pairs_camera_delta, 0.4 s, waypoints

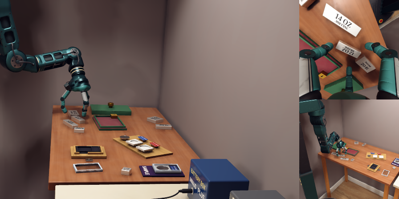R -314 49 1938, -7 97 21, -59 -21 78, 93, tips 0 -55 152, 47 27 153, -47 27 153. Base. Camera 1393, 7 -97 -21

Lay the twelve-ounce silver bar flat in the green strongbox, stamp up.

position x=-2 y=+30 z=+7 rotation rx=-0.1 ry=+0.0 rz=+0.0 grip=-1 thumb thumb_x=+0 thumb_y=+0 thumb_z=+0 index index_x=+0 index_y=+0 index_z=+0 middle middle_x=+0 middle_y=+0 middle_z=+0 | base forward=+0 left=+0 turn_left=+0.0
